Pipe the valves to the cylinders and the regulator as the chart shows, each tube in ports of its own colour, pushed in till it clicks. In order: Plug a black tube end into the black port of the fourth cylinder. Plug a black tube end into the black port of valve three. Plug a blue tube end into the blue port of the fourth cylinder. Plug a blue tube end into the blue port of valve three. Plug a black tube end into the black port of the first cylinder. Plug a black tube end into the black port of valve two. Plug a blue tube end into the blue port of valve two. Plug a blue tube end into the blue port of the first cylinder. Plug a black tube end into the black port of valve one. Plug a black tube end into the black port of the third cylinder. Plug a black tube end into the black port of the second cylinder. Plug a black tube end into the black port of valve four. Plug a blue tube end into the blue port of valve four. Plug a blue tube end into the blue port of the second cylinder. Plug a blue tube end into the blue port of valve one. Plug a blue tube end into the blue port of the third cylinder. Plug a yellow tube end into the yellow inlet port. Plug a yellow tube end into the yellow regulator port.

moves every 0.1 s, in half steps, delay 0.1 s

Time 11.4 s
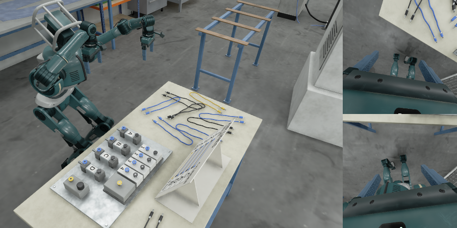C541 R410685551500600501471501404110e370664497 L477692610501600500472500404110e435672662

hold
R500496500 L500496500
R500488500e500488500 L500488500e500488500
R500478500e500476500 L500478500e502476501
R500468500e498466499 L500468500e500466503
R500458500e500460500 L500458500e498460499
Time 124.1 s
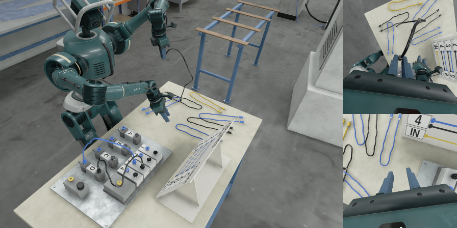C541 R511721497547588505509501400035e437646442 L504656539511599508547502412011e494616608

R500494516502438488500e476506478 L545500479473460537500
R500492516503436490500 L545500479468458536500
R500492516504436488500 L543500478465458534500
R502490517506436489500 L545500479462458531500
R502492517506434489500 L546502478461458530500
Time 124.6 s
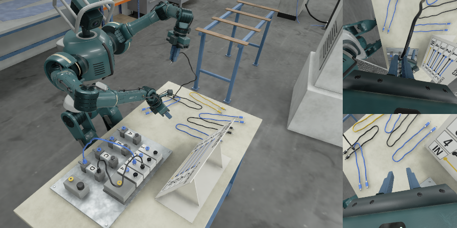C541 R511720501544582535562500422035e431652436 L516656533479595477576501435011e501626613

R500494516507436491500 L545500479459460526500
R500494516508440493500 L542500480460462522500
R500492516508438493500 L541500481458462518500
R501494518508438493500e533540526 L541500481456462516500
R505502519507448495500e538528533 L538504484460466512500
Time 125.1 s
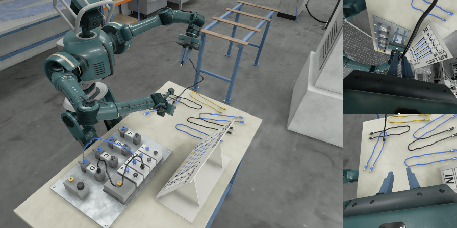C541 R512718505521576561595500469035e435666438 L528656528476572435594501466011e503639626

R509508520505460497500e540524537 L528506487469474506500
R515518522504476498500e534522535 L513512493482484503500
R521524522501490498500e529516531 L505516497
R521530522e526516528 L501520498
R522528520e524514527 L500520500
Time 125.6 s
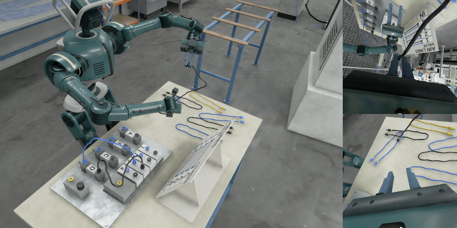C541 R515722511505574568600499494035e444671447 L533659525485557419598501482011e502645632

R522528520 L499520502
R522528520 L499518502
R518522517 L500514500
R513514510500500500500 L500510500
R506506505
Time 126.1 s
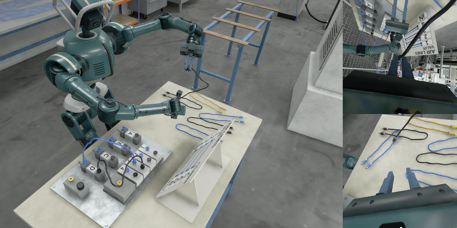C541 R521729516505574567600498494035e449675454 L533663526485557420598501482011e503647632

hold
L500500500
hold
R499500502500502500513
R494504513499506502500
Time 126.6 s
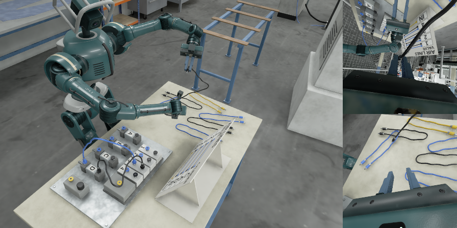C541 R521729516505574568600499494035e449675454 L533664526485558420598501482011e503647633

R491510531500510503500
R483518560499520502500
R477528584496528502500e503490502
R482530593499526502500e515486520
R492534591499522502500e525488536
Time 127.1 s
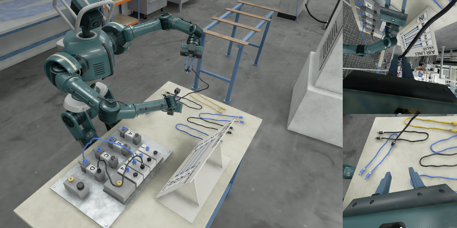C541 R517734531515575564597500477048e450674455 L533663525485558420598501482011e503646633

R501540585499518502500e533498552
R505542583499514502500
R506542582500514500500
R505540581498514499500
R505530561498510499500
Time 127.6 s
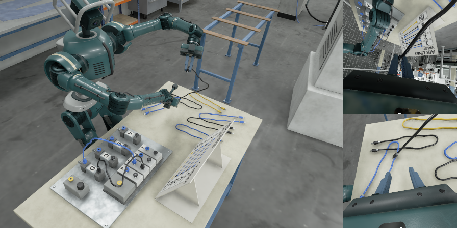C541 R518744554524576561593500463048e458675471 L533664526485558420598501482011e503646633

R504518539500506500500
R502510517500504500500e506494518
hold
hold
hold
